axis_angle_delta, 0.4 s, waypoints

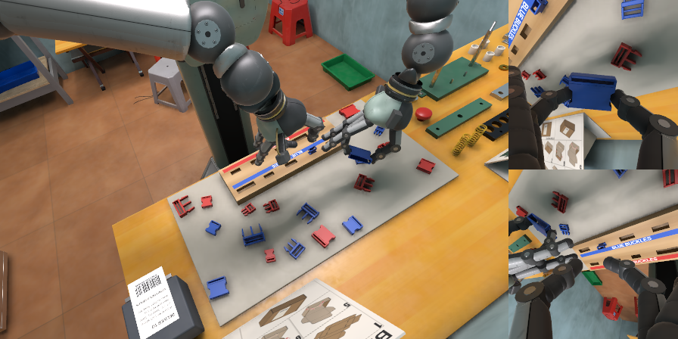R 512 -11 190, -3 44 -90, -45 -81 -38, 24, tips 0 -22 145, 23 102 129, 0 20 146, -23 101 130. L 578 111 128, 2 -40 -92, 67 68 -29, 42, tips 0 29 144, 23 -86 142, 0 -31 146, -23 -85 142. Base. Camera 841 -244 646, -56 20 -80, 48 87 -12

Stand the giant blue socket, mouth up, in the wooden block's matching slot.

right position: 1.9 -1.0 -1.3; rotation: 0.35 -0.54 0.77 23.7; gripper: 2.4; thumb: 0.0 0.0 0.0; index: 0.0 0.0 0.0; middle: 0.0 0.0 0.0; ring: 0.0 0.2 -0.2
left position: -4.4 -7.2 1.3; rotation: -0.49 -0.50 -0.72 45.7; gripper: 2.7; thumb: 0.0 -1.4 -0.4; index: 0.0 -0.2 -0.2; middle: 0.0 2.3 -0.6; ring: 0.0 0.7 0.3
base: 0.0 0.0 0.0
